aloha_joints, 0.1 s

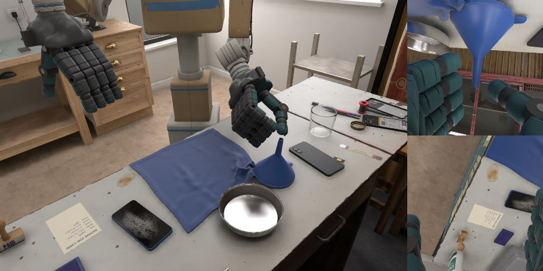R joints 68 11 50 16 -110 -57, 712 -165 276, 9 1 -100, 34 94 4, 156, tips 0 -96 181, 43 93 184, 14 93 184, -14 93 184, -43 93 184. L joints 14 -1 98 -33 -61 -44, 656 318 137, 74 42 -53, -56 82 -14, 36, tips 0 32 180, 43 -30 183, 14 -30 183, -14 -30 183, -43 -30 183. Torso joints 656. Camera 1304 229 550, -82 -12 -55, -10 99 -6
[0.245, -0.020, 1.704, -0.580, -1.070, -0.771, 0.23, 0.000, 0.032, 0.180, 0.043, -0.030, 0.183, 0.014, -0.030, 0.183, -0.014, -0.030, 0.183, -0.043, -0.030, 0.183, 1.187, 0.189, 0.881, 0.274, -1.922, -0.997, 1.00, 0.000, -0.096, 0.181, 0.043, 0.093, 0.184, 0.014, 0.093, 0.184, -0.014, 0.093, 0.184, -0.043, 0.093, 0.184, 0.656]

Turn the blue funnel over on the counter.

[0.247, -0.018, 1.709, -0.566, -1.094, -0.768, 0.23, 0.000, 0.032, 0.180, 0.043, -0.030, 0.183, 0.014, -0.030, 0.183, -0.014, -0.030, 0.183, -0.043, -0.030, 0.184, 1.187, 0.189, 0.881, 0.274, -1.922, -0.997, 1.00, 0.000, -0.096, 0.181, 0.043, 0.093, 0.184, 0.014, 0.093, 0.184, -0.014, 0.093, 0.184, -0.043, 0.093, 0.184, 0.656]
